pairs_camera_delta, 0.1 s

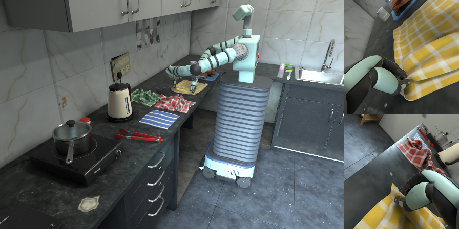R 181 -188 2085, -2 90 44, -48 38 -79, 1, tips 11 36 102, 14 49 104, 3 50 104. L 16 -225 2132, -2 89 45, -15 44 -89, 0, tips 17 -38 102, 19 -48 105, 4 -47 104. Base. Camera 1597, 2 -89 -45

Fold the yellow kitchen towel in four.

R: position x=+1 y=-7 z=+0 rotation rx=+0.1 ry=+0.1 rz=+0.0 grip=-1 thumb thumb_x=+5 thumb_y=+22 thumb_z=-11 index index_x=+3 index_y=-17 index_z=-7 middle middle_x=+1 middle_y=-7 middle_z=-3 | L: position x=+1 y=-9 z=+0 thumb thumb_x=-1 thumb_y=-22 thumb_z=-12 index index_x=-3 index_y=+19 index_z=-9 middle middle_x=+0 middle_y=+7 middle_z=-3
